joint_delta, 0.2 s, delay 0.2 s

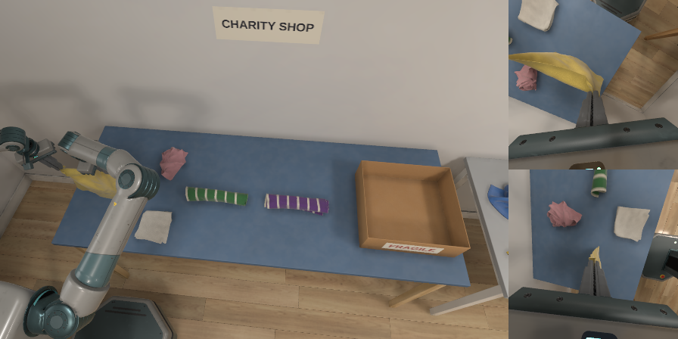R joints 119 26 -110 100 104 -76 -20, 634 -102 1128, 19 0 -98, -98 0 -19, 2. L joints 116 29 -105 101 101 -80 104, 634 117 1128, 18 0 -98, -56 82 -11, 2. Torso joints 734. Base. Camera 3 -807 2245, 53 7 -85, 10 -99 -2

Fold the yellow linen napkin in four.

R524522503590537499557498 L515524511591537489562501
